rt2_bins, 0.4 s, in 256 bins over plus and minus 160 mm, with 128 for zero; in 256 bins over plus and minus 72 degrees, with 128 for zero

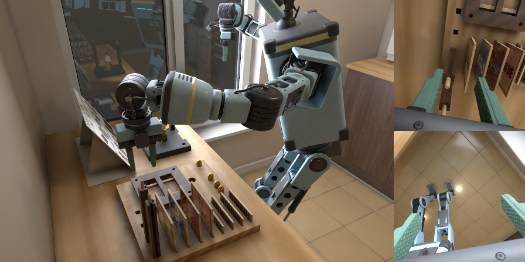R 300 -279 347, 0 0 -100, 0 -100 0, 110. L 497 592 288, -1 -1 -100, -88 -47 1, 44. Base. Camera 278 1229 757, 10 -87 -49, -99 -11 -1

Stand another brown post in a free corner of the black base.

0 128 128 128 128 128 128 0 127 147 127 128 128 134 152 128 128 128
